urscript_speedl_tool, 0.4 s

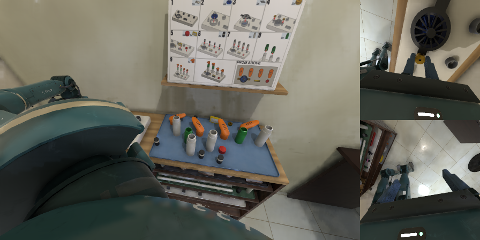R 427 278 -194, 0 100 0, 65 0 -76, 110. L -475 437 484, 0 100 -1, 6 1 100, 25. Base. Head 49 41. Camera 535, 0 66 75, 100 0 0

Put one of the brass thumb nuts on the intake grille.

speedl(in_tool([0.000, 0.000, 0.000, 0.00, 0.00, 0.00]), a=5) # right
rq_move(0) # right
speedl(in_tool([0.000, 0.002, 0.000, 0.00, 0.00, 1.97]), a=5) # left
rq_move(221) # left
set_base([0.000, 0.000, 0.000])
set_head([0.00, 0.00])
